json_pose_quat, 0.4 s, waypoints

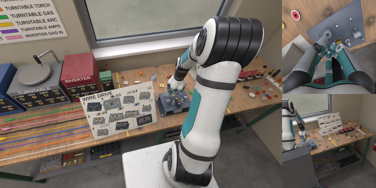R 493 -162 999, 3 2 -100, -99 -13 -3, 3, tips 0 -10 146, 9 -3 147, 6 7 147, -6 7 147, -9 -3 147. Base. Camera 15 169 1702, 59 -14 -80, -23 -97 0
{"arm": {"position": [0.493, -0.162, 0.999], "rotation": [0.017, -0.753, 0.658, -0.002], "gripper": 0.003, "thumb": [0.000, -0.010, 0.146], "index": [0.009, -0.003, 0.147], "middle": [0.006, 0.007, 0.147], "ring": [-0.006, 0.007, 0.147], "little": [-0.009, -0.003, 0.147]}, "base": [0.000, 0.000, 0.000]}

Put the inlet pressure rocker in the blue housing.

{"arm": {"position": [0.494, -0.162, 0.972], "rotation": [0.013, -0.744, 0.668, -0.004], "gripper": 0.033, "thumb": [-0.002, 0.018, 0.123], "index": [-0.027, 0.006, 0.115], "middle": [-0.015, -0.023, 0.116], "ring": [0.018, -0.023, 0.113], "little": [0.018, 0.005, 0.127]}}
